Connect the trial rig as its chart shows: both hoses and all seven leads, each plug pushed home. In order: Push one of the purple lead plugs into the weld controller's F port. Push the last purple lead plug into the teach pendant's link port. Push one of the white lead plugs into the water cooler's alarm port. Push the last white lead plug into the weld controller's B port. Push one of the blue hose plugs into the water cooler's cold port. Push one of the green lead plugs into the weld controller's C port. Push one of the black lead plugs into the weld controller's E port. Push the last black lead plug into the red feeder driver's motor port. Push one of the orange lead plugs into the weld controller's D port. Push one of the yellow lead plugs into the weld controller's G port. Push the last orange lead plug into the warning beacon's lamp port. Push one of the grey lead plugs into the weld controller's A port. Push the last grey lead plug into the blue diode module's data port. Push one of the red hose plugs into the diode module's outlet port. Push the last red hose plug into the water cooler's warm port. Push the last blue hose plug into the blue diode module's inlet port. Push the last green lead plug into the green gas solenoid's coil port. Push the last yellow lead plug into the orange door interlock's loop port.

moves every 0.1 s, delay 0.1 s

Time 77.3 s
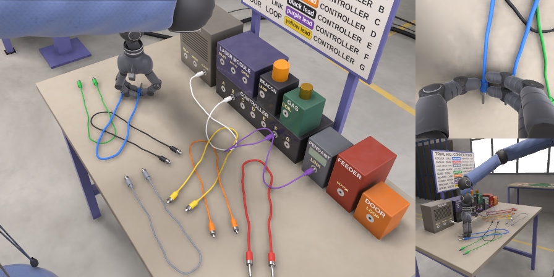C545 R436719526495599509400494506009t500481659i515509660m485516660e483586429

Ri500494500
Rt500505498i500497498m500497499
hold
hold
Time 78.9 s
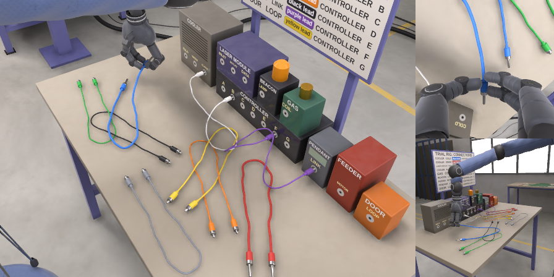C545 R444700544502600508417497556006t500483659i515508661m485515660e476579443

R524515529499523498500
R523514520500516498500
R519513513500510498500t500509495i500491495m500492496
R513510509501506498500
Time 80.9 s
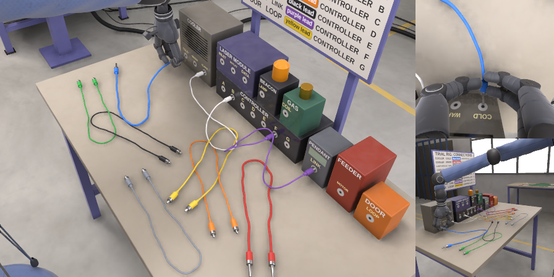C545 R462711561506600503444501583004t500484659i515507662m485514661e463586456

R503498502
R503497503
R503497503
R503497503
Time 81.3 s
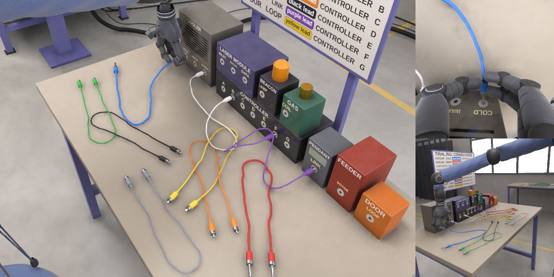C545 R464710562506600503444500583004t500484659i515507662m485514661e462586457

R502497503
R502497503
R504497503
R505498504
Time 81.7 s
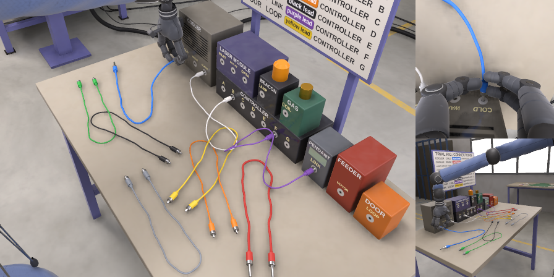C545 R465710563505600503444500583004t500484659i515507662m485514661e461586458

R505498504
R504498503
R506498504
R507498504
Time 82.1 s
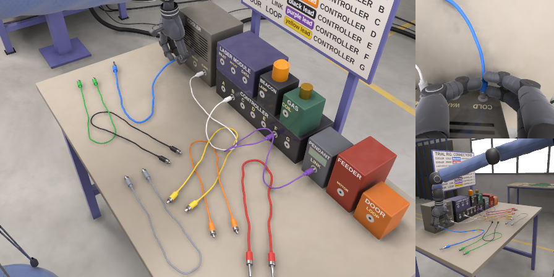C545 R467710564505600503444500583004t500484659i515507662m485513661e460586460

R508498505
R507499505
R507498505
R507498505
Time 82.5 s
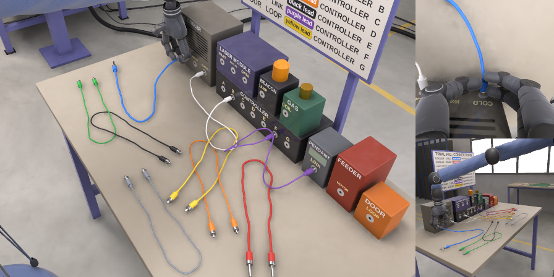C545 R469710565505600503444501583004t500484659i515507661m485514661e459586461

R506499504
hold
hold
R502498502500500500500t500513492i500489493
R499497500t500506496i500499496m500497497
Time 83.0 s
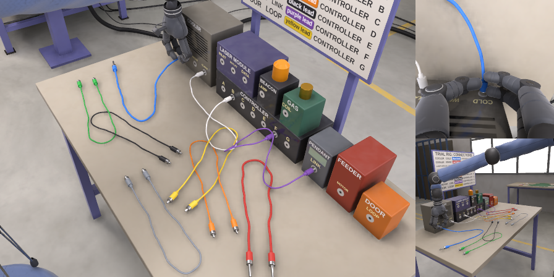C545 R469710566505600503444501583004t500483660i515507662m485513661e458586462

R499496500t500496500i500509499m500505499e498496504
R499495499t500493499i500515500m500509499
R497491499t500492500i500514500m500509500
R494490497i500508500
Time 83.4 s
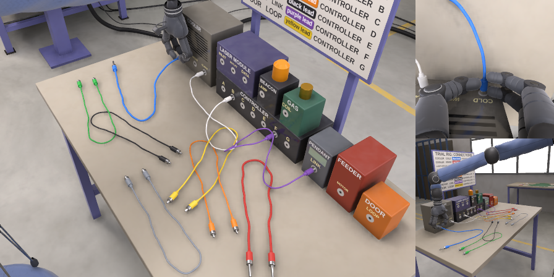C545 R469709566505600503444501583017t500479659i515518661m485519660e460584461

R488487493500497500500t500498500m500502500
R480485487500493500500
R472486481500488500500
R463489477500482501500
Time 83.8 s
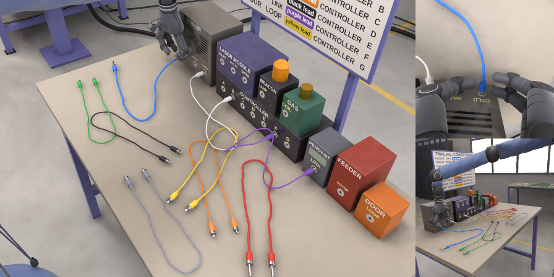C545 R463703562505600504438500578025t500475659i515522660m485523660e466580455

R455490474500476501500
R448491474500470501500e513490486
R443494477500466501500
R441497481500465502500
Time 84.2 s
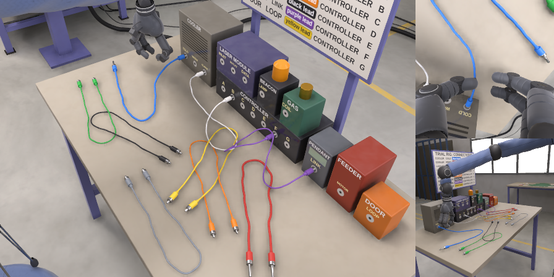C545 R442700550503600507412499547025t500475659i515522660m485523660e473576448

R440498485500464502500
R440499488500464502500
R440501490500467502500e490497513
R443504490500470502500e487499516
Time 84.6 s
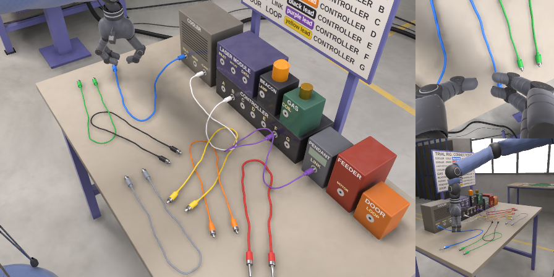C545 R416699544497600508400497495025t500475659i515522660m485523660e470574451

R453511491500476502500e488505513
R464518493499481502500
R479522496499487501500
R492520499500493501500
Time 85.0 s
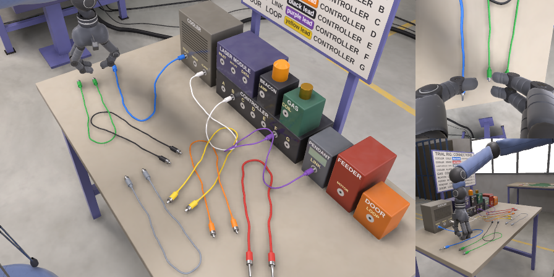C545 R397706540493600506408495461025t500475659i515523660m485523660e465577457

R498515500
R499509500
hold
hold
